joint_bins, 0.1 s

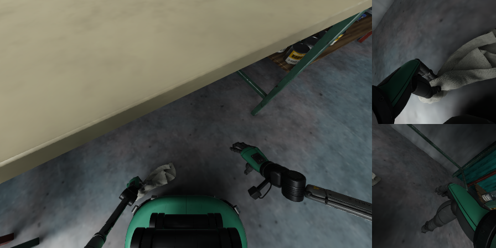R joints 19 80 -52 126 -20 -29 81, 387 -240 383, 4 3 -100, 92 38 5, 96, tips 15 -12 123, 21 106 124, 4 106 126, -13 107 122, -27 101 104. L joints 12 10 -10 50 -24 -19 66, 267 282 71, -28 -14 -95, -81 -50 32, 7, tips 16 -27 126, 23 -49 125, 4 -50 126, -13 -47 122, -28 -88 110. Torso joints 5. Base. Head 0 34. Camera 299 0 960, 42 0 -91, 0 -100 0

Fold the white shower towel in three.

128 128 128 128 128 128 128 255 128 128 128 128 128 128 128 128 128 128 128 128 128 128 128 124 130 127 136 132 124 126 1 128 128 128 128 128 128 128 128 128 128 128 128 128 128 128 128 128 128 128 128 128
